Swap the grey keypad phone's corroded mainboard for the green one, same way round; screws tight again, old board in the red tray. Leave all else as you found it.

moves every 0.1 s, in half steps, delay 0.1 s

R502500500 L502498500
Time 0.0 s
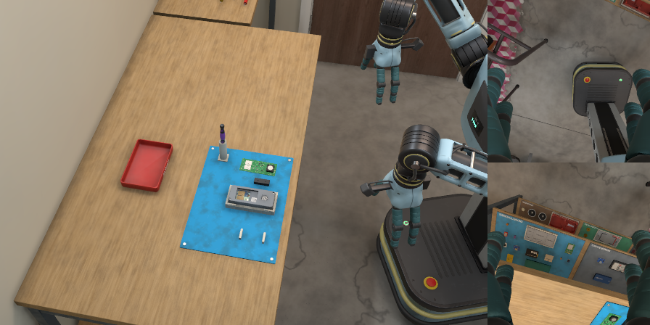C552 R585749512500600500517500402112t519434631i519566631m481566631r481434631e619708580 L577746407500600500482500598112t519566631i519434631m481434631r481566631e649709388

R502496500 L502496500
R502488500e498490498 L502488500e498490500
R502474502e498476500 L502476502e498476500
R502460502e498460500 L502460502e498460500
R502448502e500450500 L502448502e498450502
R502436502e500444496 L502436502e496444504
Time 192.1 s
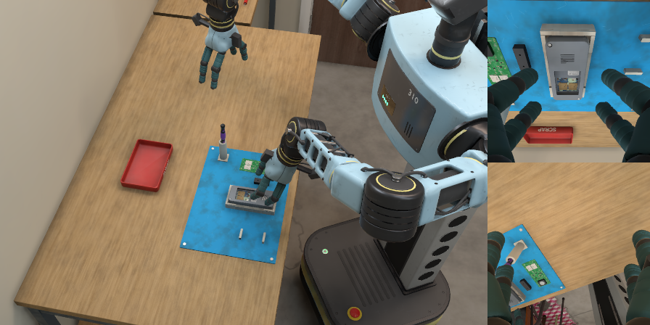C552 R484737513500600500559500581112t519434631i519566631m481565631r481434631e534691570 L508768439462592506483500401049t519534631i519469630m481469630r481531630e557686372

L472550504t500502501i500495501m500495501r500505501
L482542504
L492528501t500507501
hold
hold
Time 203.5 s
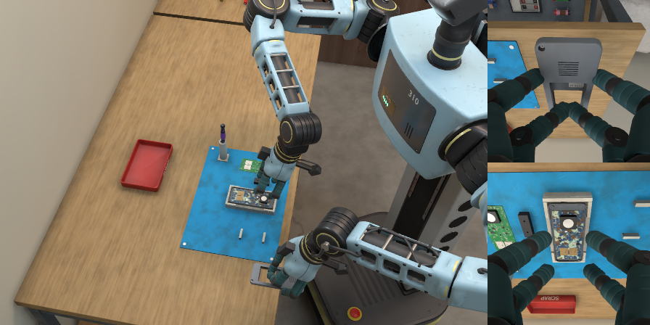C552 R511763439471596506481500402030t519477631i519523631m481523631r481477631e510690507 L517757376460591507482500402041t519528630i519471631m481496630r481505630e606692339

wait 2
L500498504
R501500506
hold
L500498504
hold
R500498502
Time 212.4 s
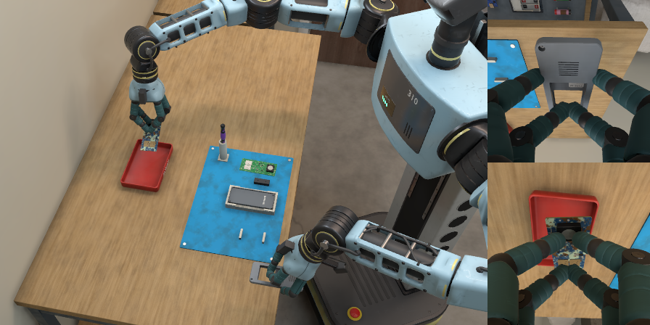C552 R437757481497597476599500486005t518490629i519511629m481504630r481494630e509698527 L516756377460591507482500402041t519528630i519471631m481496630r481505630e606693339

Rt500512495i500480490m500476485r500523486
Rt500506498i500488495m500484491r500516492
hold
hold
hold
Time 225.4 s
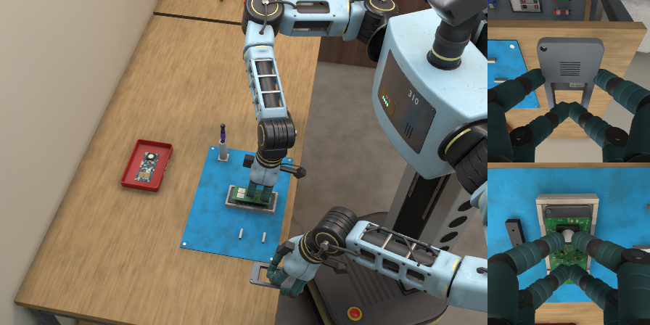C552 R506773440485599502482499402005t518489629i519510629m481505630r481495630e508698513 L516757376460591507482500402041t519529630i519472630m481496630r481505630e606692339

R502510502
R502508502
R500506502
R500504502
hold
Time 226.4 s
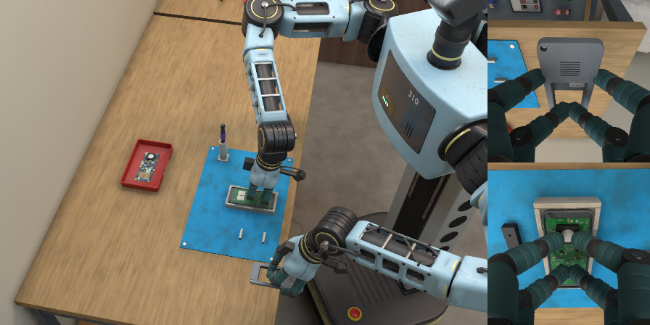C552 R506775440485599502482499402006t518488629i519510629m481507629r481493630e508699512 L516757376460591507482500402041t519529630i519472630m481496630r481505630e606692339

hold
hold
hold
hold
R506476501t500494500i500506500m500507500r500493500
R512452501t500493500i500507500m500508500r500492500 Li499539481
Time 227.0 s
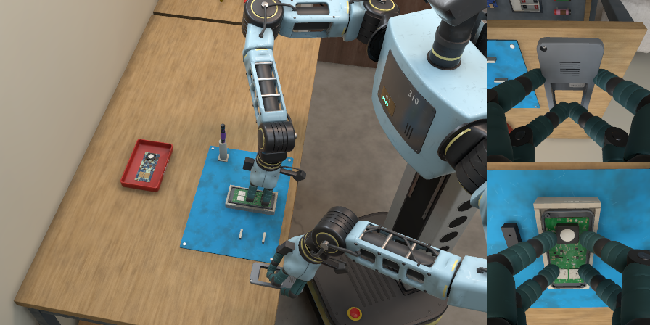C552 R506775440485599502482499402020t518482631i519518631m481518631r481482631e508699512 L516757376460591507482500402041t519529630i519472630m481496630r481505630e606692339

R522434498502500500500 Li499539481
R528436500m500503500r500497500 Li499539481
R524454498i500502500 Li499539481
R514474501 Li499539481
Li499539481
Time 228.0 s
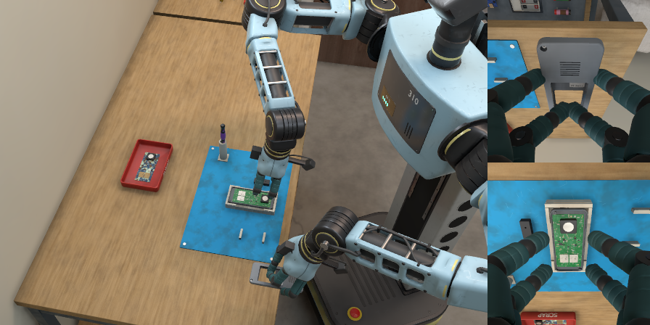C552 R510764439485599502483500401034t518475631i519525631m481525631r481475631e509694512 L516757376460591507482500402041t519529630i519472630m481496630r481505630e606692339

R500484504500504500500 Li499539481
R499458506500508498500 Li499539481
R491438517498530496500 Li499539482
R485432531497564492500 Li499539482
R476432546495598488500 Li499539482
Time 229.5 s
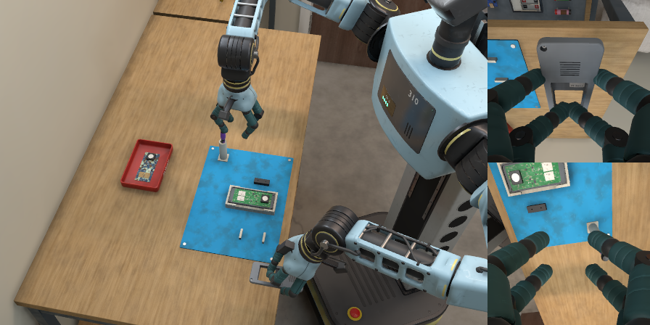C552 R491738466500600499413501549034t518475631i519525631m481525631r481475631e515684540 L516757378460591507482500402041t519529630i519472630m481496630r481505630e604692339

R431492578502630500500 L479514604i499539482
R431496578502630500500 L475518627i499539482e395470537
R431500576502630502500 L474518639i499539482e382470553
R432508574502632502500 L475518645i499539482e377474565
R436514572502632502500 L475518647t500473491i499539482e378484575
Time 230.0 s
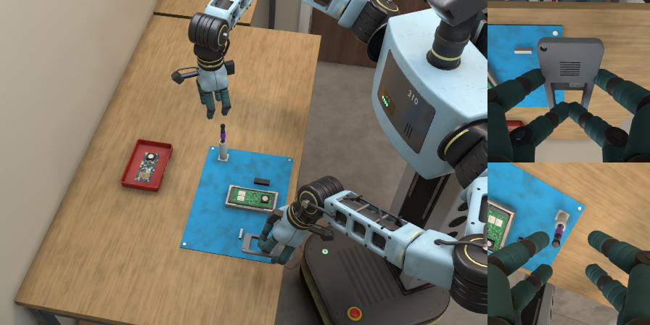C552 R476738481501600500486500599034t518475631i519525631m481525631r481475631e517685547 L511760402461592506483499402041t519529630i519472630m481496630r481505630e584687347

R442520567502628502500 L475520645i499539482e383494585
R445522563502618502500 L474524641502500500500i499539482e392502590
R454520552500600502500 L478530633i499539482e402512593
R466516541500578500500 L478538618i499539482e416520590
R480510526500552500500 L483542602502500502500i499539482
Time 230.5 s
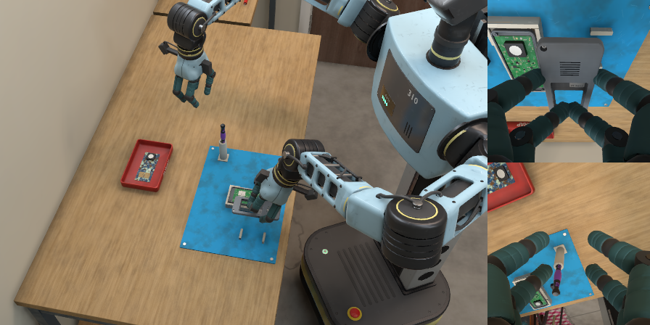C552 R465742493500600499560500580034t518475631i519525631m481525631r481475631e518686549 L505766429461592506483499401041t519529630i519472630m481496630r481505630e562687364

R491504513 L487542581i499539482
L493532557i499539482
L497518530i499539482
Li499539482
R504498498500500502500 Li499539482
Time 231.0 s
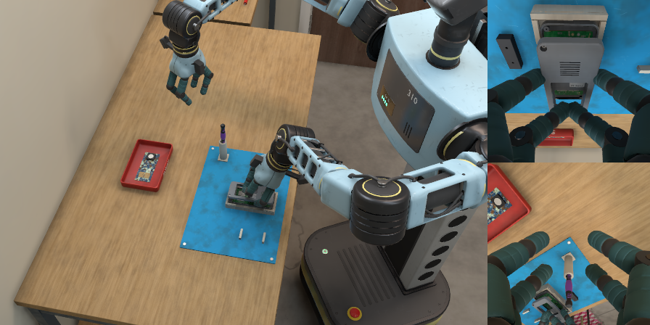C552 R464742495501600500569500572034t518475631i519525631m481525631r481475631e518687549 L503772441461592507483500402041t519529630i519472630m481496630r481505630e555691374

Li499539482
R502498500 Li499539482
Li499539482
Li499539482
R504498498 Li499539482
L504500496i499539482
R504496498 Li499539482
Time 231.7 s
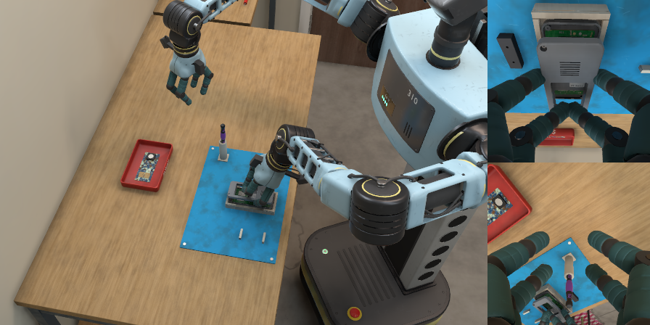C552 R464742495500600499569500572034t518475631i519525631m481525631r481475631e518687550 L503772441460592507483500402041t519529630i519472630m481496630r481505630e555691373

Li499539482
L502498498i498539482
L502498498i498539482
Li498539482
Li498539482
Li498539482
L502504498i498539482
L504508498i498539482
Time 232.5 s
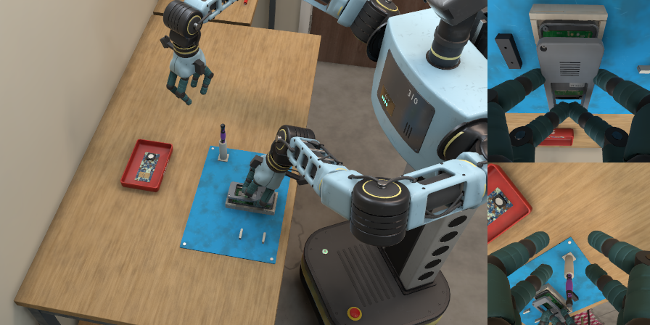C552 R464742495500600499569500572034t518475631i519525631m481525631r481475631e518687550 L503772440460592507483500402041t519529630i519472630m481496630r481505630e555691373

L504510500i498539482
L504508500i498539482
L502508500i498539482
L502508500i498539482
L502508500i498539482
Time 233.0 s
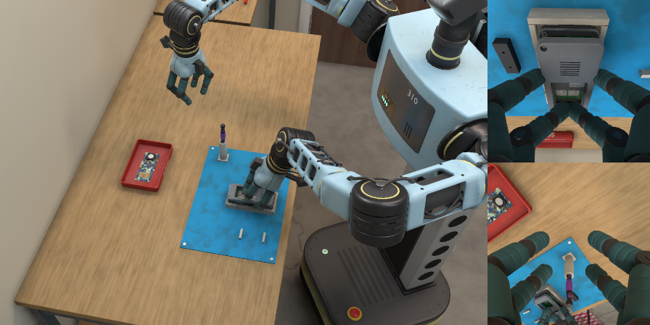C552 R464742495500600499569500572034t518475631i519525631m481525631r481475631e518687550 L503774440460592507483500402041t519529630i519472630m481496630r481505630e555692373

L504506500i498539482
L504506498i498539482
Li498539482
L502504498i498539482
L502502498500498504500i498539482
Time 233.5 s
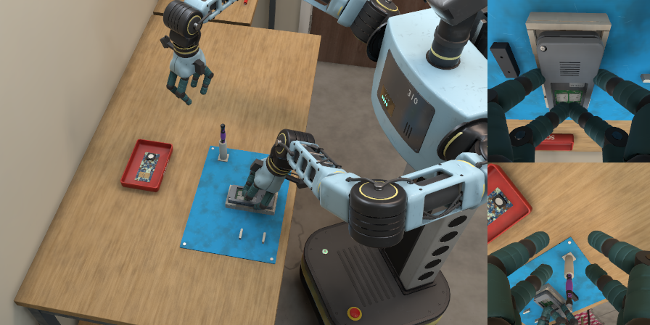C552 R464742495500600499569500572034t518475631i519525631m481525631r481475631e518687550 L503775440460592507483500402041t519529630i519472630m481496630r481505630e555693373

L504500498501498514500i498539482
L506498497504500526500i498539482
L506496497504500524500i498539482
Lt500480494i499531488m500526482r500473482
Lt500493498i500511497m500510495r500490495
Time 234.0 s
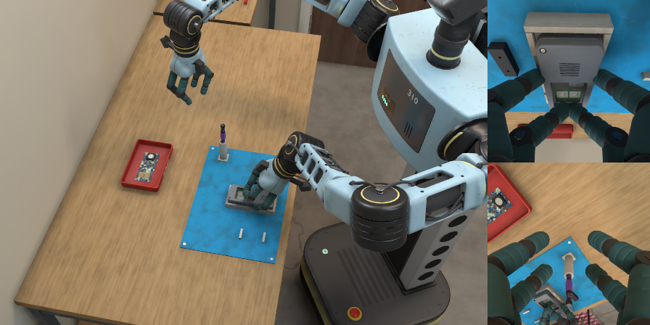C552 R464742495500600499569501572034t518475631i519525631m481525631r481475631e518687550 L503775440450586508483500401041t519529630i519472630m481496630r481505630e556693372

Lt500501500i500499500m500499500r500501500
Lt500503500i500497500m500497500r500503500
Lt500505500i500496500m500495500r500505500
Lt500515500i500486500m500475500r500525500
Lt500512501i500486501m500472501r500528501
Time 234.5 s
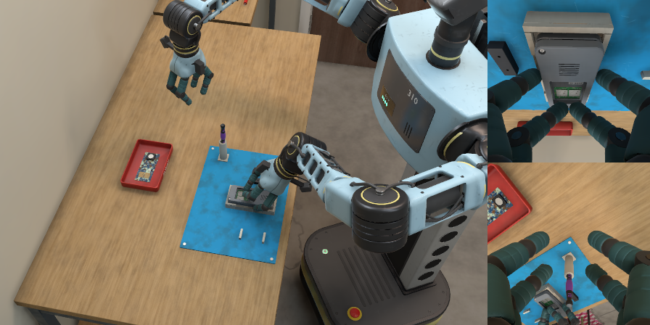C552 R464742495500600499569500572034t518475631i519525631m481525631r481475631e518687550 L503775440450586508483500401055t519536631i519465630m481487631r481514631e556693372

Lt500505500i500493500m500476500r500523500
Lt500496500i500502500
Lt500494500i500506500
hold
Lr500501500
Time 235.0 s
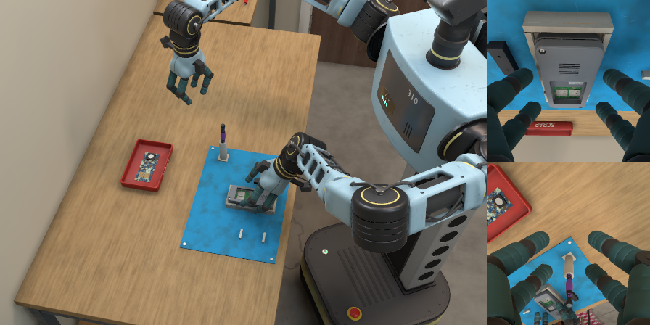C552 R464742495500600499569500572034t518475631i519525631m481525631r481475631e518687550 L503775440450586508483500401060t519538631i519461631m481463631r481536631e556693372

hold
L502492498500502496500
L504486498499502490500
L506476497496502482500e501474508
L512474497496500474500
L516472497493500468500
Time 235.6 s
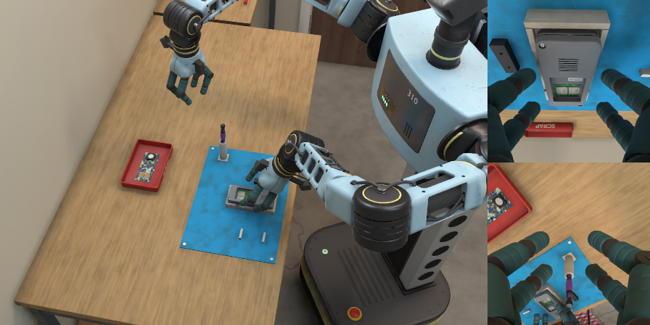C552 R464742495500600500569500572034t518475631i519525631m481525631r481475631e518687550 L504773440455589508482500402058t519537631i519462631m481463631r481537631e556690372

L516476499493500468500
L512482499496500476500
L508490499
L506496499499500494500
hold
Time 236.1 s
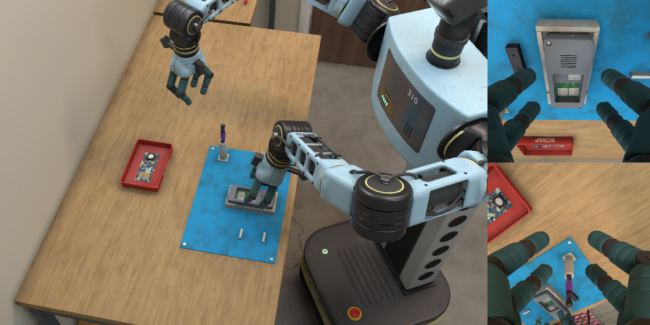C552 R464742495500600499569500572034t518475631i519525631m481525631r481475631e518687550 L506769440470595505483500402058t519537631i519462631m481463631r481537631e556688374

hold
hold
L492510499499500488500t500498500i500503500m500503500r500497500
L484520501496500474500
L480528502493500464500t500498500i500503500m500503500
L480530504493500463500i500501500m500501500r500501500
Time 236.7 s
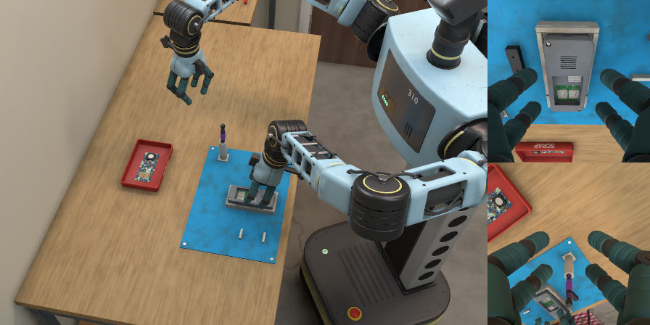C552 R464742495500600500569501572034t518475631i519525631m481525631r481475631e518687550 L505771440479598504483500402055t519535631i519465631m481465631r481535631e553691377

L486528503495500466500r500501500
L492524503496500472500m500499500
R504498498 L500516500498500482500
L502508500499500490500
hold
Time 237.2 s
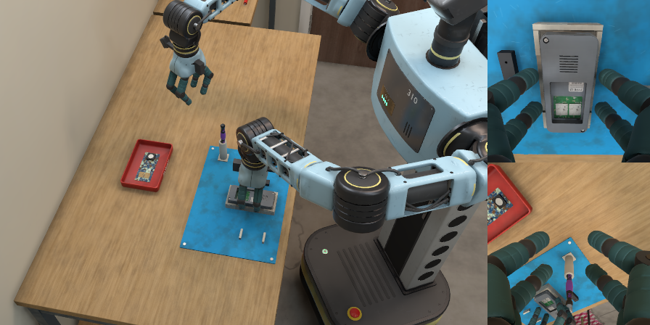C552 R464742495500600500569500572034t518475631i519525631m481525631r481475631e518687550 L503777440499600500482500402054t519535631i519465631m481465631r481535631e550698384

Lt500495500i500505500m500505500r500495500
hold
Lt500495500i500505500m500505500r500495500
Lt500495500i500505500m500505500r500495500
Lt500499500i500499500m500499500r500495500
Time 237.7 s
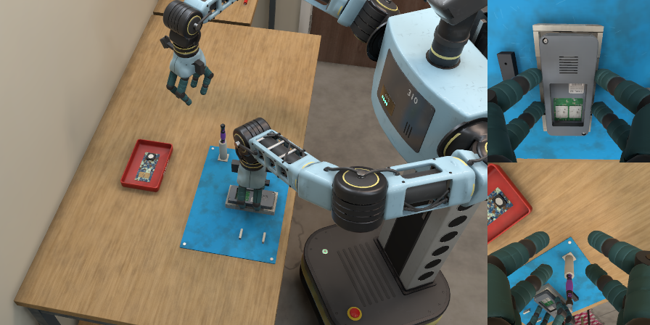C552 R464742495500600499569500572034t518475631i519525631m481525631r481475631e518687550 L503777440500600500483500402045t519530631i519469631m481469631r481531631e549698384

Lt500498500i500503500m500502500r500497500
Lm500503499r500498499
hold
hold
Lm500503500r500498500
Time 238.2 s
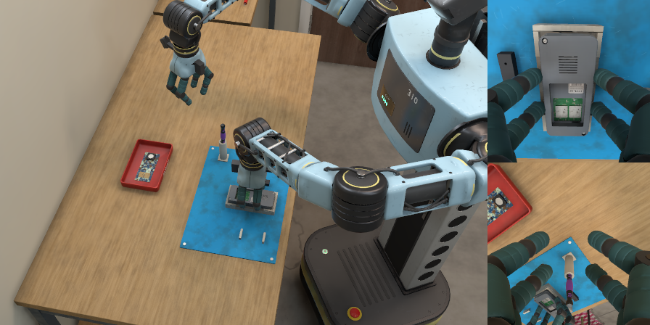C552 R464742495500600499569500572034t518475631i519525631m481525631r481475631e518687550 L503777440500600500483500402045t519530631i519469631m481469631r481530631e549698384

hold
hold
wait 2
L502500500500502500500
hold
hold
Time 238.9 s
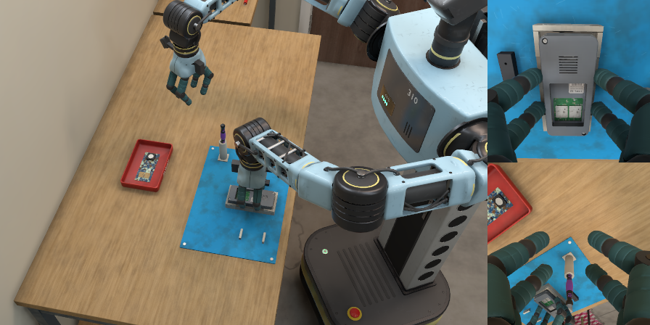C552 R464742495500600499569500572034t518475631i519525631m481525631r481475631e518687550 L503777440500600500482500402045t519530631i519469631m481469631r481530631e549698384

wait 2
Lt500499500i500502500m500502500r500498500
Li500501500m500501500r500499500
Lt500501500i500499500m500499500r500501500
Lt500503500i500497500m500497500r500503500
Lt500505500i500495500m500495500r500505500
Li500496500m500496500r500504500
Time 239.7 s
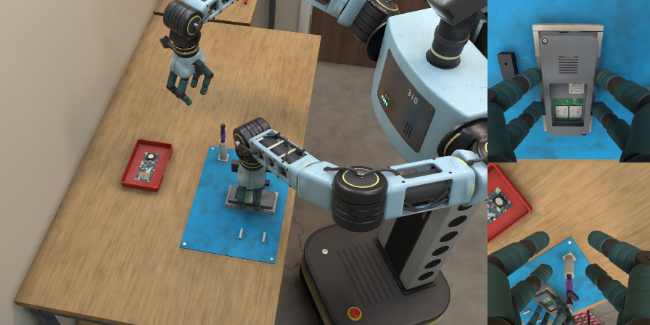C552 R464742495500600499569500572034t518475631i519525631m481525631r481475631e518687550 L503777440500600500482500402050t519533631i519466631m481466631r481533631e549698384

L504498498i500498500m500498500
hold
hold
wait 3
L502490500t500502500i500498500m500498500r500502500
L504482500500500504500e502482500
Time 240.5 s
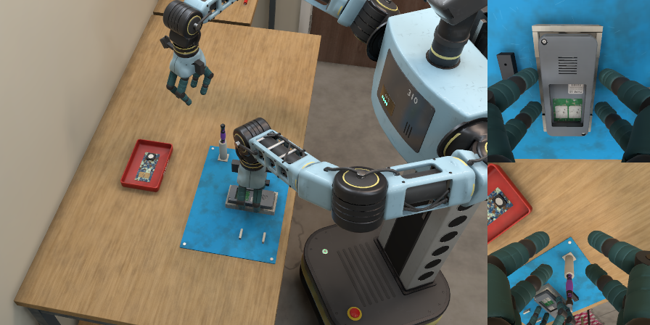C552 R464742495500600499569500572034t518475631i519525631m481525631r481475631e518687550 L503777440500600500482500402055t519535631i519464631m481464631r481535631e549698384

L510472497504500518500e510468481
L516468495505498536500
L524468494508498545500
L530470493510500547500
L524478498509500533500
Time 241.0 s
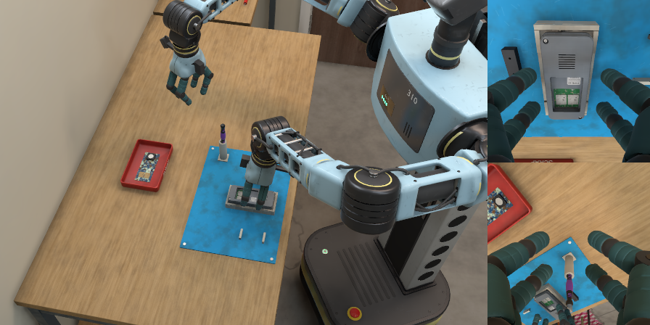C552 R464742495500600499569500572034t518475631i519525631m481525631r481475631e518687550 L505771440479598503483499402058t519537631i519463631m481463631r481536631e554689377

L516486499
hold
hold
hold
hold
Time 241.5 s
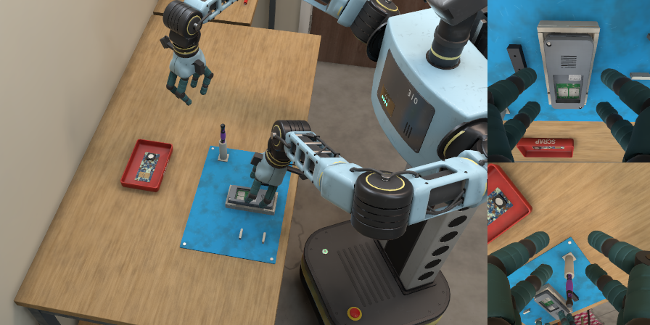C552 R463742495500600499569500572034t518475631i519525631m481525631r481475631e518687550 L506769440471596505483500402058t519537631i519463631m481463631r481537631e556687374

L496500500500500504500t500488500i500512500m500512500r500488500
L488502503501500508500
L480504504501500512500t500488500i500512500m500512500r500488500
L476504504503502514500t500487500i500513500m500512500r500487500
L474506504503502516500t500489500i500513500m500512500r500488500
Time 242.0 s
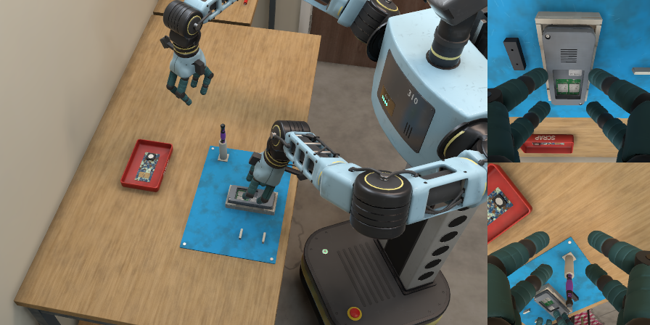C552 R464742495500600499569500572034t518475631i519525631m481525631r481475631e518687550 L503770440466594506482500402029t519522632i519476632m481476631r481523631e555688375

L476506504503500516500t500494500i500506500m500506500r500494500
L484504503t500497500i500505500m500506500r500495500
Lt500494498i500508498m500507498r500493498
Lt500499500i500503500m500503500r500498500
Lt500495500i500506500m500505500r500495500
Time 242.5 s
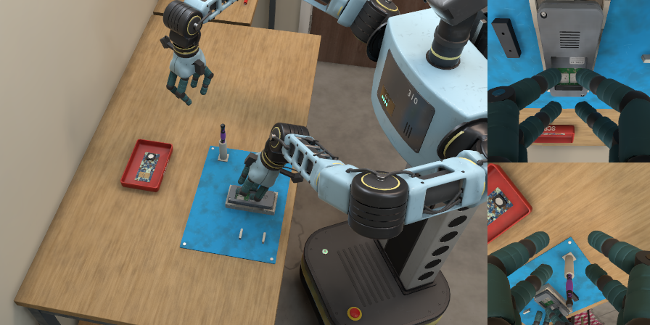C552 R464742495500600499569500572034t518475631i519525631m481525631r481475631e518687550 L500771441460591507482500402008t519512631i519488631m481487631r481513631e555689375

Lt500496500i500504500r500496500
Lt500495500i500505500m500505500r500495500
Lt500495500i500506500m500505500r500495500
Lt500495500m500505500r500495500
Lt500499500i500501500m500501500r500499500
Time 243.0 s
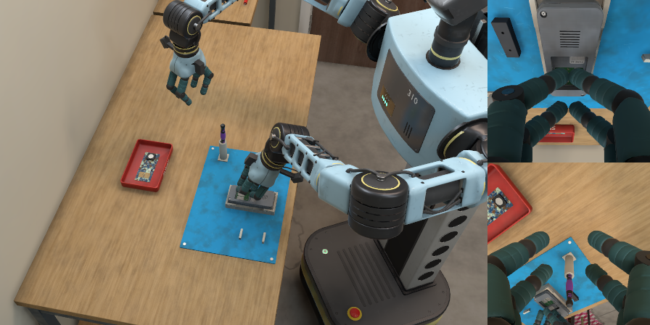C552 R464742495500600499569500572034t518475631i519525631m481525631r481475631e518687550 L500771441460591507482500402000t519506632i519493632m481493631r481507631e555689375

Lt500496498i500507497m500506498r500494498
Lt500495498
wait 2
L502504498
L502510498t500496498
L502514498t500497498i500506497
L502514498
L502512498
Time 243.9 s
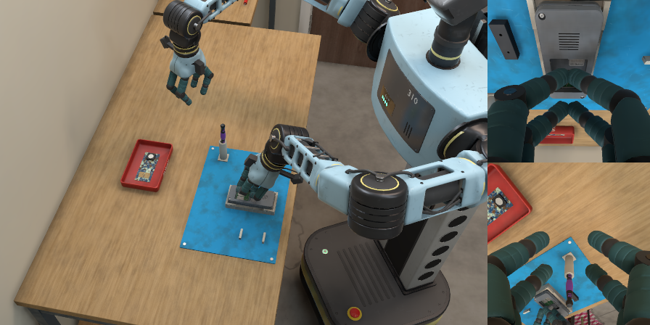C552 R464742495500600499569500572034t518475631i519525631m481525631r481475631e518687550 L500772441460591507482500402000t519506631i519494631m481493631r481506631e554690375

L502510500
L502510500i500505498r500496498
L504510500t500497499m500504498
L504512498t500493497i500511495m500510495r500490495
L504516498t500483491i500524485m500524485r500476485
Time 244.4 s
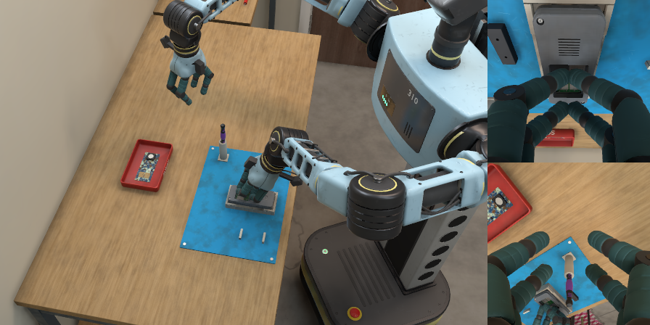C552 R464742495500600499569501572034t518475631i519525631m481525631r481475631e518687550 L500774441460591507482500402000t518506631i519494631m481494631r481506631e554691376

Lt500475484i500535474m500534474r500466474
Li500535473m500534474r500466474
hold
L502512496t500476485
hold
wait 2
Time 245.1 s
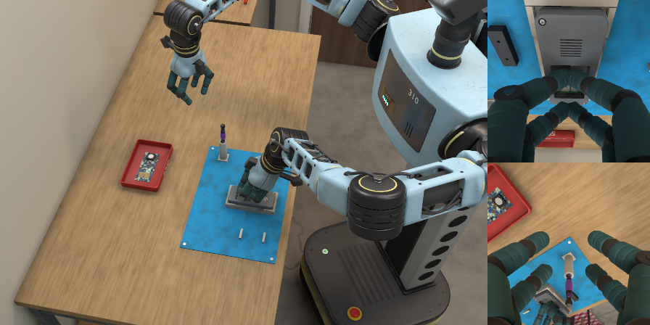C552 R464742495500600499569501572034t518475631i519525631m481525631r481475631e518687549 L500774441460591508482500402000t518505630i519496630m481495630r481505630e554691376

hold
L502490496t501480488i500530479m500530479r500470479e502488502
L506472495t501490494i500517490m500517490r500483490
L522458494497500494500t500513501i500489500m500489500r500511500
L541454492497500488500t500528501i500468501m500468501r500532501
L553460491496500482500t500526502
L553472491496500482500t500520501
